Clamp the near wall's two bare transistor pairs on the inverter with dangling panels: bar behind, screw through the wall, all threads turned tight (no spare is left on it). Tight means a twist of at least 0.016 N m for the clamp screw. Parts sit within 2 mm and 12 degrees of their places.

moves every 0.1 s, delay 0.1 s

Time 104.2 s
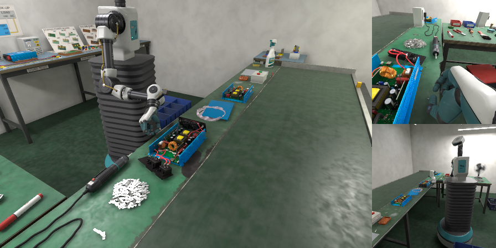C528 R464633468537584459433493426001t518535606i519558608m507543574r490540566l478539559e393597546

R500506501
R500504501
R500504501
hold
hold
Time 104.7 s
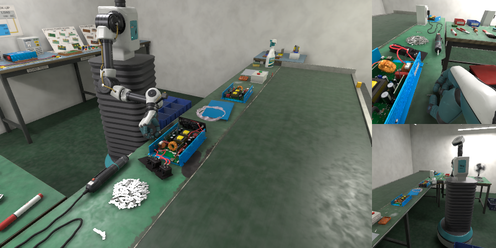C528 R463637468538584460435493424001t518535606i519558608m507543574r490540566l478539559e391597546

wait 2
R500499501
R500500501
hold
R500500501500501501500
R500500501
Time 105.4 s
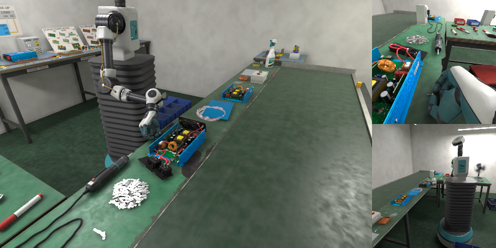C528 R463637468538584460435493424001t518535606i519558608m507543574r490540566l478539559e392597546

hold
R500499501
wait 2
Rt499504500i500495500
hold
Rt500503500i501495500
Rt500503501i500496500
